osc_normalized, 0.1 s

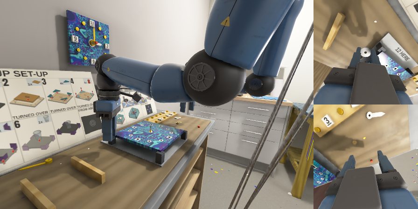R 397 -317 949, 0 0 -100, -30 -95 0, 70. L 509 138 926, 1 0 -100, 49 -87 0, 30. Base. Camera 145 461 1136, 49 -85 -21, -86 -51 5

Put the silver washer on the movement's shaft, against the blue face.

[0.000, 0.000, 0.000, 0.000, 0.000, 0.000, -0.48, -0.068, -0.143, 0.055, 0.001, 0.003, -0.075, 1.00, 0.000, 0.000, 0.000]
